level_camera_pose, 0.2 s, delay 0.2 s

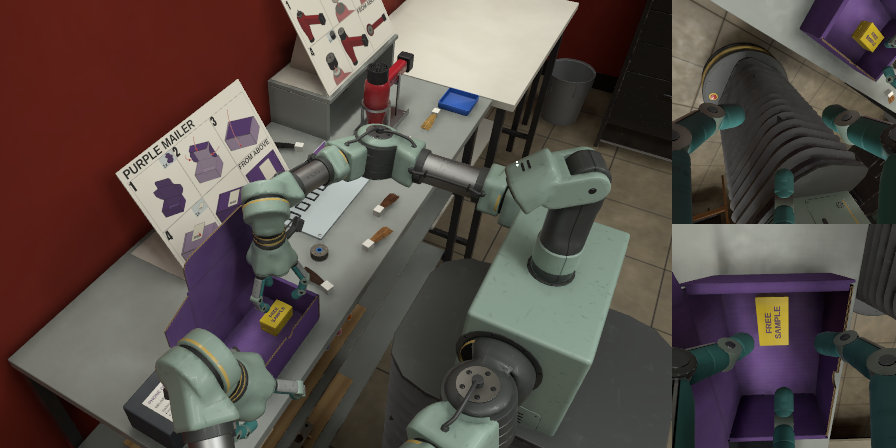R -118 934 759, 1 100 -2, 49 -2 -87, 57, tips 0 -36 147, 32 18 147, -32 18 147. L -105 808 461, 21 90 38, -54 -22 81, 72, tips 0 43 146, 38 -22 147, -38 -22 147. Base. Camera 1849, 0 70 71, 100 0 0
R471734440501600498549498413057t500500500i500500500m500500500 L474702365521590538446478581072t500500500i500500500m500500500 B500500500

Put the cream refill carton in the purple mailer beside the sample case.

R472733441501600499548498412067t500492500i507504500m494504500 L474702365521590538446478581071t500500501i500500501
